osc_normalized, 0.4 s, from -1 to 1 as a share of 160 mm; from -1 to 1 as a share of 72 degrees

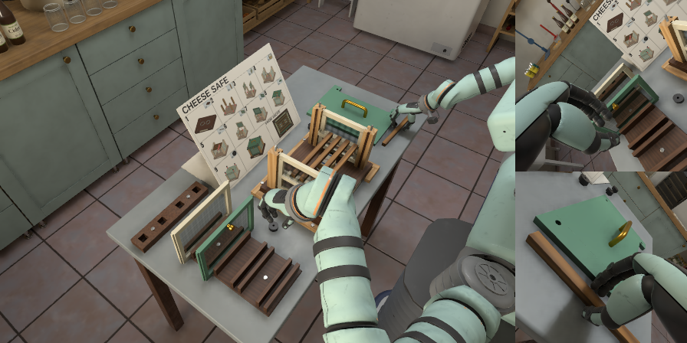R 435 -422 20, 1 0 -100, 100 0 1, 22, tips 12 22 104, 20 57 105, 6 56 105. L 456 301 278, 0 0 -100, -100 0 0, 18, tips 12 -24 105, 20 -55 105, 5 -55 105. Base. Camera 231 660 917, 40 -52 -76, -79 -61 0

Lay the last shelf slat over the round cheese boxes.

[0.013, -0.003, 0.002, 0.000, 0.000, 0.000, 0.45, 0.000, 0.000, 0.000, 0.000, 0.000, 0.000, 0.000, 0.000, 0.000, 0.000, 0.000, 0.000, 0.000, 0.000, 0.000, 0.55, 0.000, 0.000, 0.000, 0.000, 0.000, 0.000, 0.000, 0.000, 0.000, 0.000, 0.000, 0.000]
